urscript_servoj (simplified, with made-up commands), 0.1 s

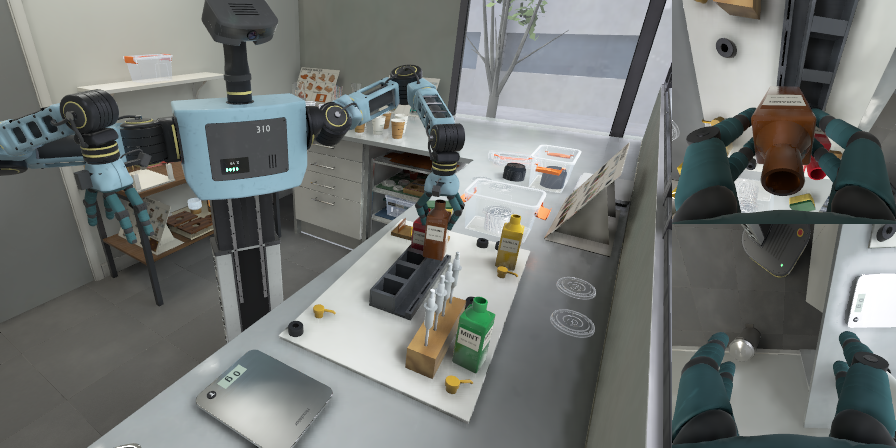R joints 93 93 -65 141 113 -108 18, 279 -300 300, 0 0 -100, 83 56 0, 112, tips 19 -66 131, 19 66 131, -19 66 131, -19 -66 131. L joints 38 114 -48 125 -80 73 -120, 320 442 188, 1 2 -100, -73 -68 -2, 48, tips 19 32 130, 19 -32 131, -19 -32 131, -19 32 131. Torso joints 818. Base. Camera 1114 -191 667, -82 35 -45, 39 92 0
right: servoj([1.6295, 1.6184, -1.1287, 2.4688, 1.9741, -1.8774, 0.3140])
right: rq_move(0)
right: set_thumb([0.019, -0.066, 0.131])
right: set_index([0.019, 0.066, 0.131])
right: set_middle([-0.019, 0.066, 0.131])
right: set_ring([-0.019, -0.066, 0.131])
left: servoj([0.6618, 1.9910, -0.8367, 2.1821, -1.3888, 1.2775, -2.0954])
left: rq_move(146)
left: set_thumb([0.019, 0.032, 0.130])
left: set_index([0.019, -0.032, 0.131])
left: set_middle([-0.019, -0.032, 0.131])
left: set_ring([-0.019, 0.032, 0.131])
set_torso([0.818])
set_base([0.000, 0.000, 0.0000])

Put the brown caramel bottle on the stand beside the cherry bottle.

right: servoj([1.6264, 1.6158, -1.1315, 2.4658, 1.9694, -1.8743, 0.3124])
left: servoj([0.7193, 2.0985, -0.9042, 2.3675, -1.3658, 1.2221, -2.1211])
left: rq_move(180)
left: set_thumb([0.019, 0.002, 0.119])
left: set_index([0.019, 0.014, 0.108])
left: set_middle([-0.019, 0.014, 0.108])
left: set_ring([-0.019, -0.014, 0.108])
set_base([0.000, 0.000, -0.0003])
